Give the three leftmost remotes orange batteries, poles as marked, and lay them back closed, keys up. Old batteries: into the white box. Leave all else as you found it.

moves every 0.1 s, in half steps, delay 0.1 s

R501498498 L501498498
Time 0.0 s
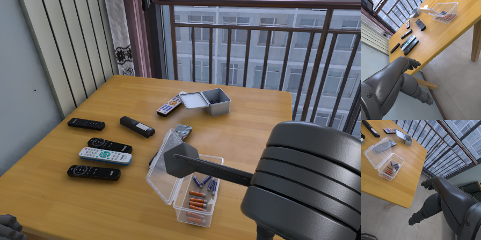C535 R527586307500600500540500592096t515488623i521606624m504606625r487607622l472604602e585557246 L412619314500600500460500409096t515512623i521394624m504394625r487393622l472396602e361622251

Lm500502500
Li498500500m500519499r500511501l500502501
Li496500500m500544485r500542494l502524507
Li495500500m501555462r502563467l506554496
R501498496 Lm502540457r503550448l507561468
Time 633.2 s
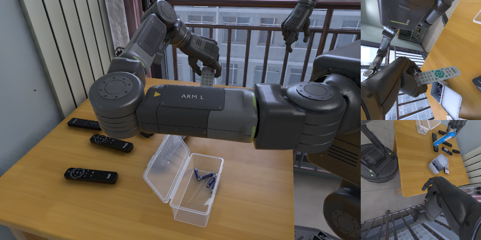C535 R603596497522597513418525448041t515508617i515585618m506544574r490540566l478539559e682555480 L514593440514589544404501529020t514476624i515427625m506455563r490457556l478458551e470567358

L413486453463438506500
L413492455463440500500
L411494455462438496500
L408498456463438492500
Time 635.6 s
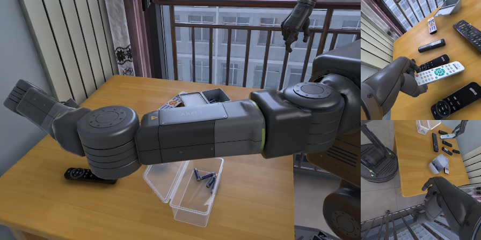C535 R603596497522597514418526448041t515508617i515585618m506544574r490540566l478539559e682555480 L424627409508600498473500404020t514476624i515427625m506455563r490457556l478458551e470572339

L494546500503500511500
L498536499504500509500
L500530500502500507500
L502516501501500504500
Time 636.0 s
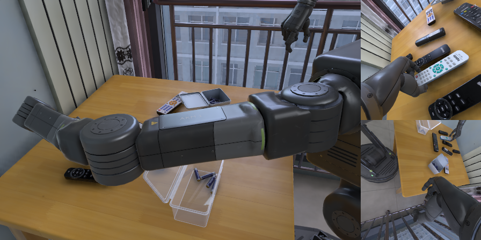C535 R603596497522597514418526448041t515508617i515585618m506544574r490540566l478539559e682555480 L422637409501600500473500404020t515476624i515427625m506455563r490457556l478458551e470575339

hold
L502498499
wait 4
L504494501
hold
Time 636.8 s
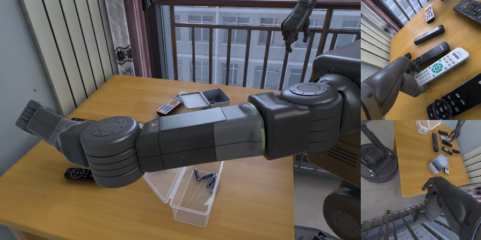C535 R603596497522597514418526448041t515508617i515585618m506544574r490540566l478539559e682555480 L422639409500600500473500404020t515476624i515427625m506455563r490457556l478458551e470576338

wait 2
Lt501487497i502513497
Lt500495499i500505499
Lt500501500i500499500
Lt500501500i500499500
Lt500502500i500498500
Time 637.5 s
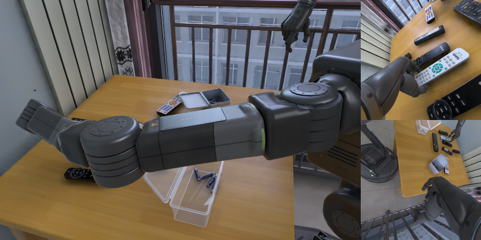C535 R603596497522597514418526448041t515508617i515585618m506544574r490540566l478539559e682555480 L423638409500600500473500404023t515478624i515425625m506455563r490457556l478458551e470576338

Lt500502500i500498500
Lt500507500i500495500m500500502r500501501l500501501
Lm500501506r500501502l501503503
Li500498500m500502507r500502506l500501503
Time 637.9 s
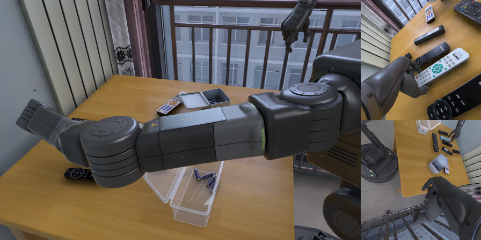C535 R603596497522597514418526448041t515508617i515585618m506544574r490540566l478539559e682555480 L423638409500600500473500404029t514483624i515421625m506455564r490457556l478458551e470576338

Lm500501507r500501504l501501505
Lm500500505r500501507
Lm500499504
Lr500501503l500500502
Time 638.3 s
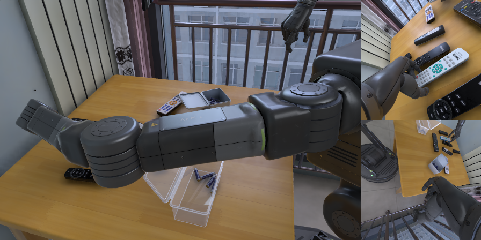C535 R603596497522597514418526448041t515508617i515585618m506544574r490540566l478539559e682555480 L423638409500600500473500404032t514485624i515420625m506457572r490459563l478460556e470576338

Lr500500502
Ll500500502
Lr500500501
L502484501
L502464501l501501501
L502440499t501506500i501495500
